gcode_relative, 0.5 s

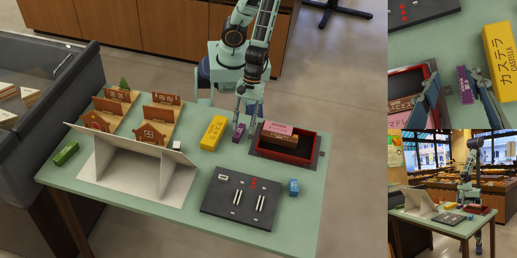R 420 4 86, 38 -14 -91, -36 -93 -1, 48. Base. Camera 1454 -210 1180, -68 1 -73, 3 100 -1

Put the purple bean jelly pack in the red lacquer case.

G91 G1 X-7.5 Y-15.2 Z-14.2 A0.6 B0.7 C-5.4 S48.2
